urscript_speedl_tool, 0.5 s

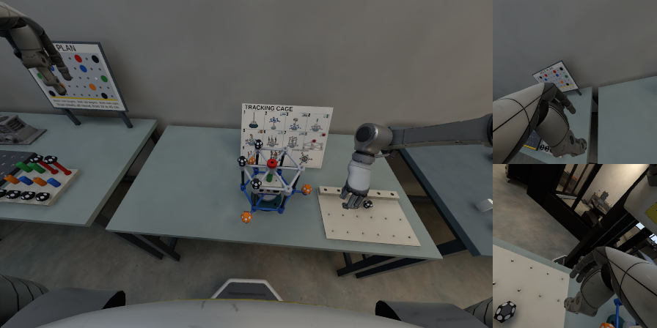R 374 567 310, -1 100 -1, -34 -1 -94, 39, tips 14 24 134, 26 78 135, 6 79 135, -11 43 72. L -403 173 384, 0 100 0, 47 0 -89, 35, tips 13 -16 134, 16 -87 136, 7 -47 80, -11 -43 71. Base. Camera 1485, 0 77 64, 100 0 0

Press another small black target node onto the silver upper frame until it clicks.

speedl(in_tool([0.138, -0.102, 0.098, 0.00, 0.00, -0.28]), a=5) # right
rq_move(160) # right
set_thumb([0.000, 0.000, 0.000]) # right
set_index([0.000, 0.000, 0.000]) # right
set_middle([0.000, 0.000, 0.000]) # right
set_ring([0.000, 0.000, 0.000]) # right
speedl(in_tool([0.001, 0.000, 0.000, 0.00, 0.00, 0.00]), a=5) # left
rq_move(169) # left
set_thumb([0.000, 0.000, 0.000]) # left
set_index([0.000, 0.000, 0.000]) # left
set_middle([0.000, 0.000, 0.000]) # left
set_ring([0.000, 0.000, 0.000]) # left
set_base([0.000, 0.000, 0.000])
